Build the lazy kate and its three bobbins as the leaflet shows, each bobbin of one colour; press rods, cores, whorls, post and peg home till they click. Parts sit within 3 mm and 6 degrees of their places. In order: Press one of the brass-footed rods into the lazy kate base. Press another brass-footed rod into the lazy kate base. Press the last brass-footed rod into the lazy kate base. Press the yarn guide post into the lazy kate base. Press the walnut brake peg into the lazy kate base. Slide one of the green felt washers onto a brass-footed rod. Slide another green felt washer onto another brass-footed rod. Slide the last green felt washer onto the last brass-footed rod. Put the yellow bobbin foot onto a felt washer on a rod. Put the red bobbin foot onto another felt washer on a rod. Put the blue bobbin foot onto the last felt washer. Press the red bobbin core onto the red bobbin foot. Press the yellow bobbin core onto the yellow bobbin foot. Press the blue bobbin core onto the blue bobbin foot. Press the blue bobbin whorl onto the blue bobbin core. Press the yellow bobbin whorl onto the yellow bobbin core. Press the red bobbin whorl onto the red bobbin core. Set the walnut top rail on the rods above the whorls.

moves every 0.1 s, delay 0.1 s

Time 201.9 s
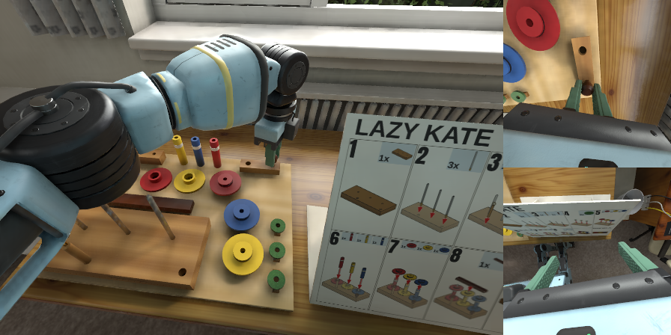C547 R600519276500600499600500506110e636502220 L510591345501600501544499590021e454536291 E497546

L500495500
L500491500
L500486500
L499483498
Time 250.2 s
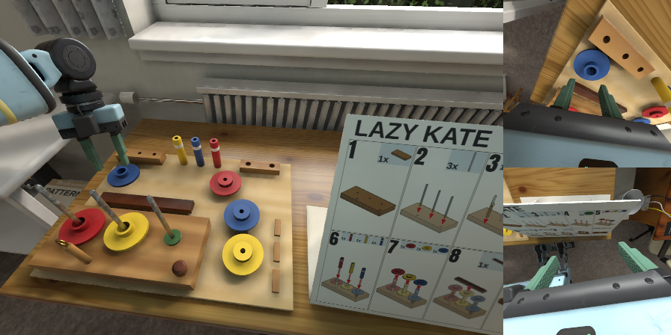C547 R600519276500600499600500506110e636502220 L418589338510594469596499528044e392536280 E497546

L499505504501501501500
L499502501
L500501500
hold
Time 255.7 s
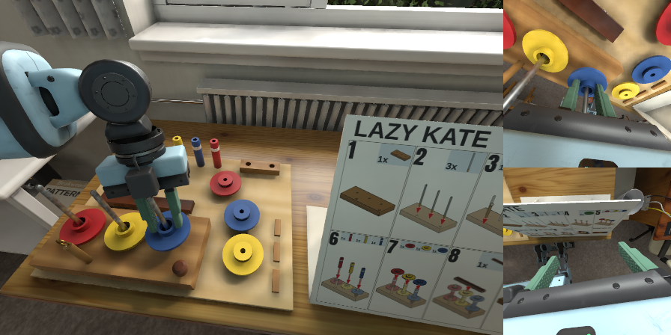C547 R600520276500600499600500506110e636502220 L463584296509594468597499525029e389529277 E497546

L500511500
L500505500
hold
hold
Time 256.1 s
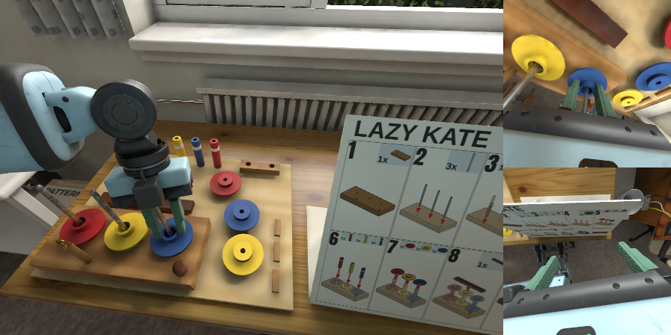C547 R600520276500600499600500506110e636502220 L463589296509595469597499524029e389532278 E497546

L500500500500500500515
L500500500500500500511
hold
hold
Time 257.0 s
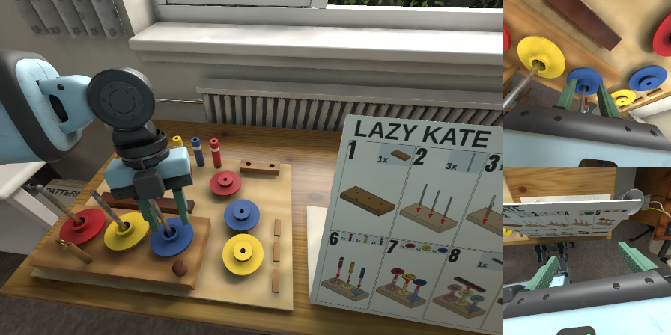C547 R600519276500600499600500506110e636502220 L463585300510596472595499530040e390530278 E497546

L513482549508487503500
L513485550508488503500
L513488551507488504500
L514490552507487504500e538490513
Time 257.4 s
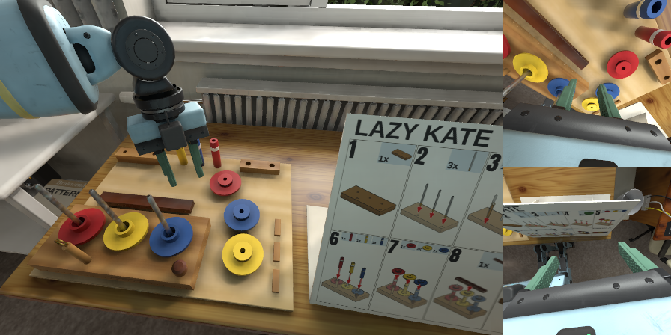C547 R600519276500600499600500506110e636502220 L468576320509598484588499547040e401524283 E497546

L515492552508486505500
L513497546508487505500
L511503536506489505500
L506506523505492504500
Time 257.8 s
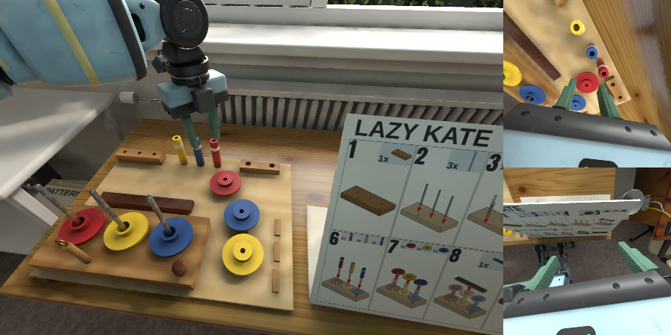C547 R600519276500600499600500506110e636502220 L474573342504600496577499563040e418521289 E497546

L503506511503495502500
L500504504
L500502501
L500501500501500500500
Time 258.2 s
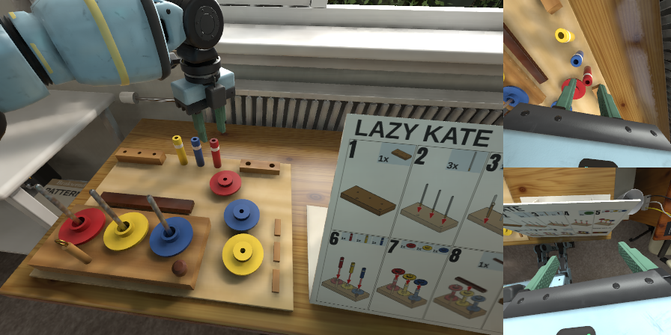C547 R600519276500600499600500506110e636502220 L476575348501600500572499570040e424522290 E497546

hold
hold
hold
L500505500500500500494
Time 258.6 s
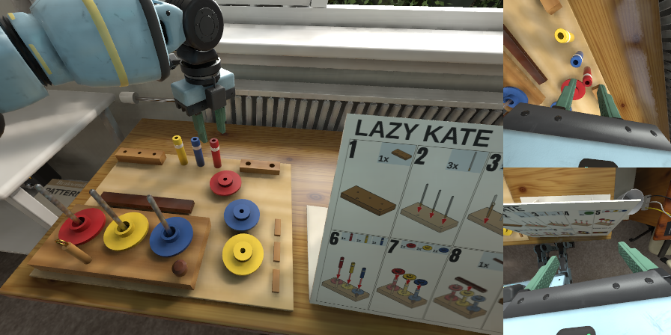C547 R600519276500600499600500506110e636502220 L476575348501600501572499570040e424522290 E497546

L500511500
L500517500
L500520500501500500500
L500518500
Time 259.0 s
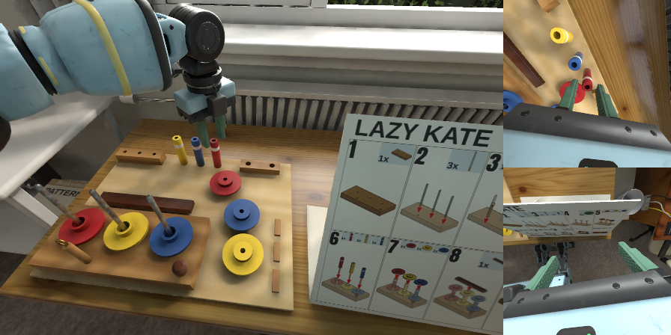C547 R600519276500600499600500506110e636502220 L476580348501600501572499570034e424525291 E497546

L500511500
L500506500
Le501497500
hold
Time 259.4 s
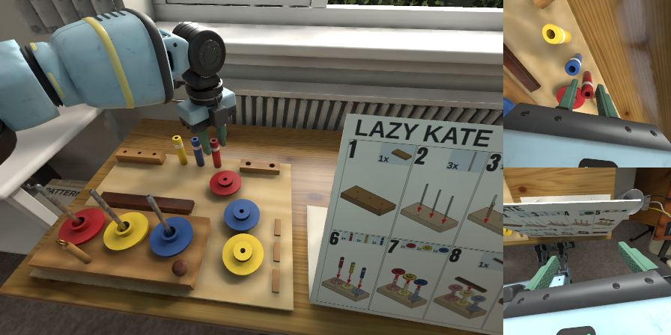C547 R600519276500600499600500506110e636502220 L476585348501600502572498570034e423527291 E497546

hold
hold
hold
L500499500500500500474
hold
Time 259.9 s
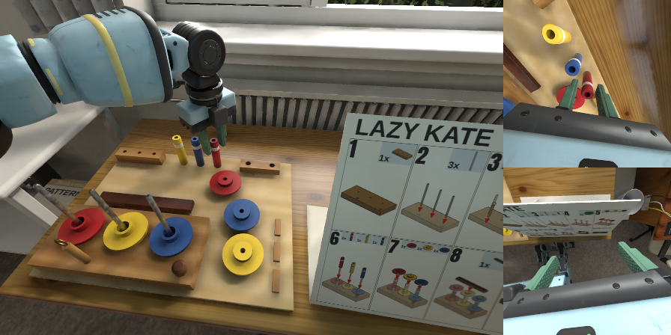C547 R600519276500600499600500506110e636502220 L476584348501600502572498570034e423526291 E497546

hold
hold
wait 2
L500498500
L500493500
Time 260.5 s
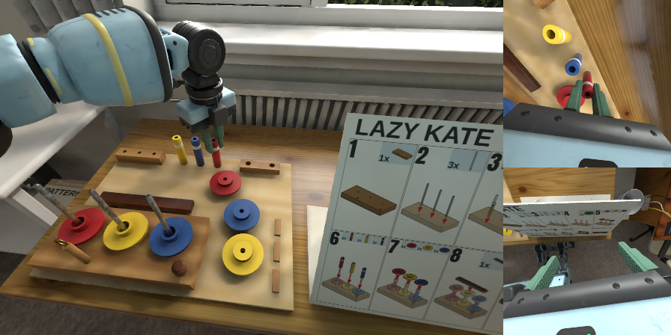C547 R600519276500600499600500506110e636502220 L476584348501600502572498570019e423526291 E497546

L500487500
L501483499
L496478495500499500500
L486473488500498500500
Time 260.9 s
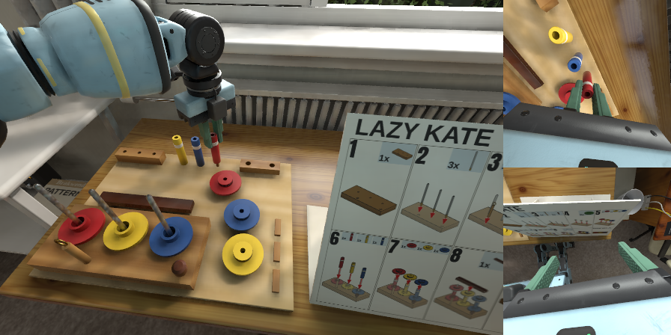C547 R600519276500600499600500506110e636502220 L476579348501600502572498570019e423524290 E497546

L476471481500497500500
L470472475499497500500e464481485
L468474472499497500500e461482481
L466474471499497500500e460484478
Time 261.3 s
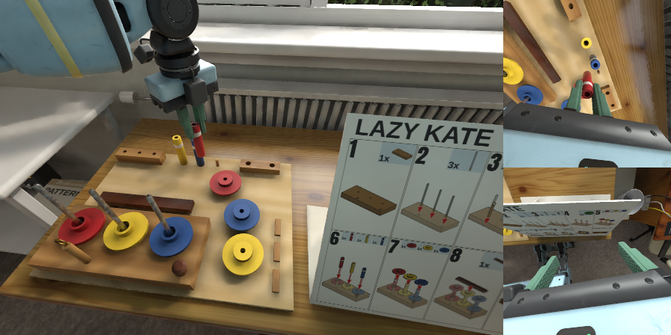C547 R600519276500600499600500506110e636502220 L467568340501600502569498572019e411517286 E497546

L466476470499498500500
L466476470499498500500
L465477469499497500500
L465478470500497500500
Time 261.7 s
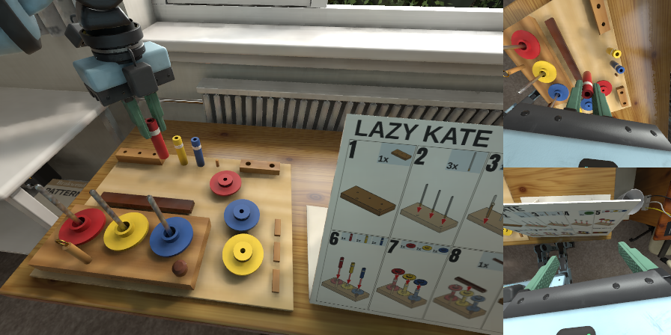C547 R600519276500600499600500506110e636502220 L452557327501600502566498575019e394512275 E497546

L465479470500497500500
L464479469499497500500e470495469
L464480468499497500500
L464482468499497500500
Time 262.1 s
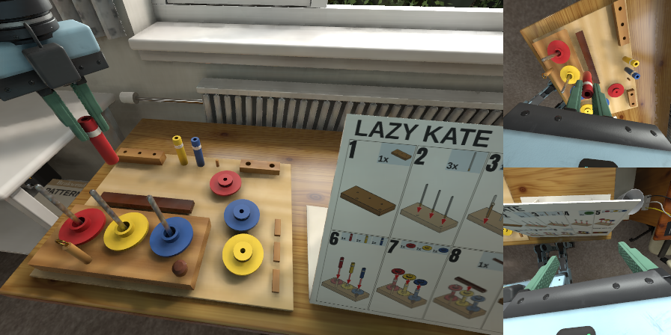C547 R600519276500600499600500506110e636502220 L437547314501600502563497578019e380510262 E497546

L466487471499497501500
L471492476499497501500e480513479
L481498484499498500500
L491504493
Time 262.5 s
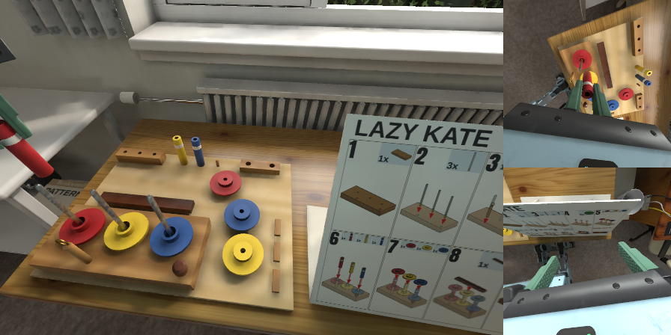C547 R600519276500600499600500506110e636502220 L423541301501600502559498581019e369513250 E497546

L498504498
L500502500
L500501500
hold
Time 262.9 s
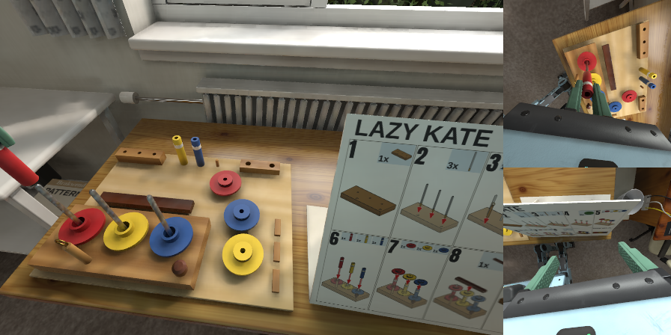C547 R600519276500600499600500506110e636502220 L420543299501600501559498581019e367514248 E497546

hold
hold
L500503501
L499507501500499501500
L499509501
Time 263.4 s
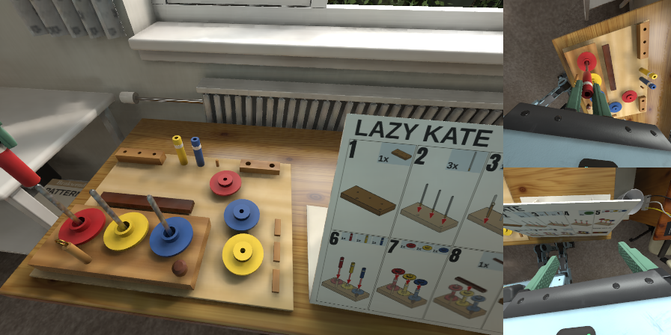C547 R600519276500600499600500506110e636502220 L420544299501600501559499581019e367515248 E497546

L500510500500500500500
L500517500
L500527500
L500536500
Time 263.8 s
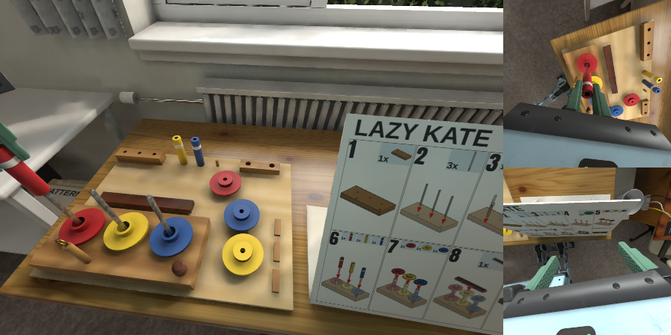C547 R600519276500600499600500506110e636502220 L420550299500600501558499581019e366517248 E497546

L500541500
L500538500e496512498
L500531500
L500521500
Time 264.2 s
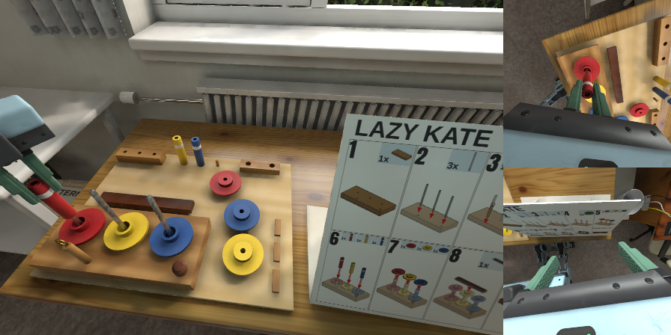C547 R600519276500600499600500506110e636502220 L420567299500600501558499581019e364524247 E497546

L500513500
L500510500
L500510500
L500509500
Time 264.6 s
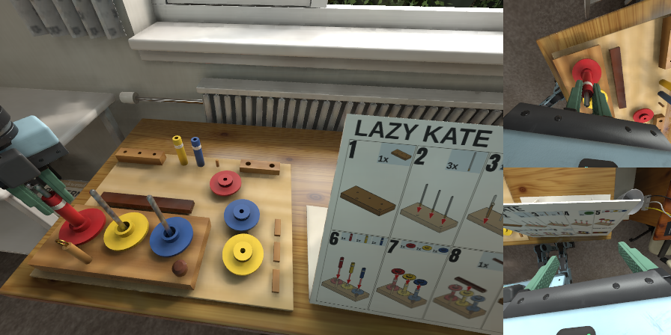C547 R600519276500600499600500506110e636502220 L420573300501600501558499581019e363526247 E497546

L500507500
L500506500
hold
hold
L500503500
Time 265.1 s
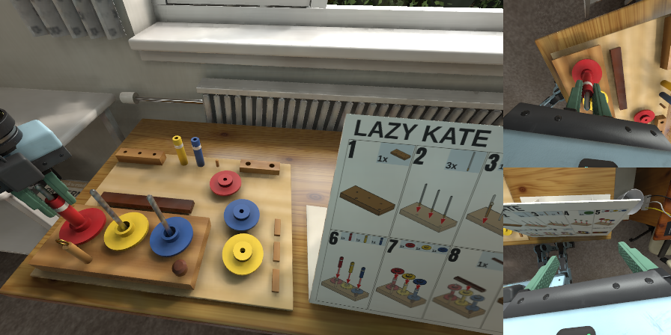C547 R600519276500600499600500506110e636502220 L420574300500600501558499581019e363527247 E497546

L500500500
hold
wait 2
L500500500500500500515
hold
